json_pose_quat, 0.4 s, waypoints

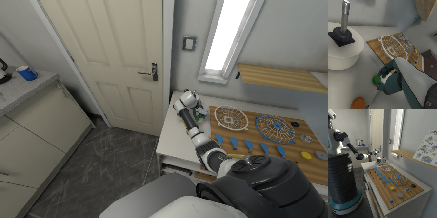R 428 -485 57, 0 0 -100, -32 -95 0, 16, tips 15 30 124, 23 60 126, 6 62 126, -10 40 66, -21 39 60. Base. Head -26 47. Camera 71 -40 705, 60 -30 -74, -44 -90 1
{"arm": {"position": [0.428, -0.485, 0.057], "rotation": [0.002, 0.987, -0.160, 0.002], "gripper": 0.016, "thumb": [0.015, 0.030, 0.124], "index": [0.023, 0.060, 0.126], "middle": [0.006, 0.062, 0.126], "ring": [-0.010, 0.040, 0.066], "little": [-0.021, 0.039, 0.060]}, "base": [0.000, 0.000, 0.000], "head": [-0.455, 0.822]}

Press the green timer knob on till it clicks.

{"arm": {"position": [0.428, -0.486, 0.058], "rotation": [0.000, 0.986, -0.164, 0.000], "gripper": 0.001, "thumb": [0.015, 0.037, 0.124], "index": [0.023, 0.051, 0.126], "middle": [0.006, 0.054, 0.126], "ring": [-0.010, 0.040, 0.065]}}
